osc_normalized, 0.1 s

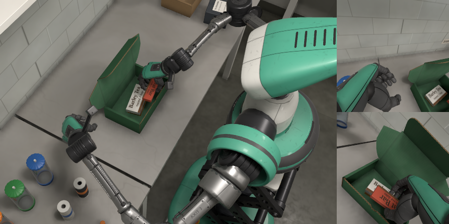R 444 -34 123, 0 0 -100, 98 21 0, 32, tips 15 21 125, 21 68 126, 4 67 126, -12 67 121, -28 90 109. L 515 262 244, -7 -64 -76, -100 0 10, 30, tips 15 -24 124, 21 -69 125, 4 -69 125, -12 -70 122, -28 -72 109. Base. Camera 70 706 1321, 19 -48 -85, -89 -46 6

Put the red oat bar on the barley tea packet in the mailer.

[0.078, 0.025, -0.073, 0.000, 0.000, 0.000, 0.65, 0.000, 0.000, 0.000, 0.000, 0.000, 0.000, 0.000, 0.000, 0.000, 0.000, 0.000, 0.000, 0.000, 0.000, 0.000, 0.000, 0.000, 0.000, 0.000, 0.000, 0.000, 0.37, 0.000, 0.000, 0.000, 0.000, 0.000, 0.000, 0.000, 0.000, 0.000, 0.000, 0.000, 0.000, 0.000, 0.000, 0.000, 0.000, 0.000, 0.000]
